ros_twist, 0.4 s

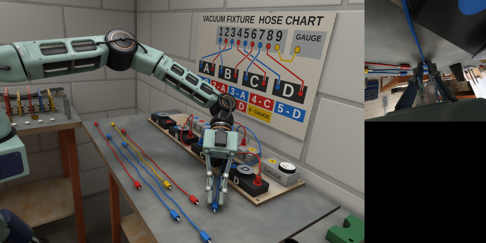R 445 -395 877, -60 -47 -64, 62 -79 0, 14. Base. Camera -4 -705 1287, 66 66 -36, 72 -69 6

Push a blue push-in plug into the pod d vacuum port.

twist: {linear: {x: 0.032, y: 0.016, z: 0.105}, angular: {x: 0.11, y: -0.42, z: -0.18}}
gripper: {position: 0.001}
cmd_vel: {linear: {x: 0.000, y: 0.000}, angular: {z: 0.000}}
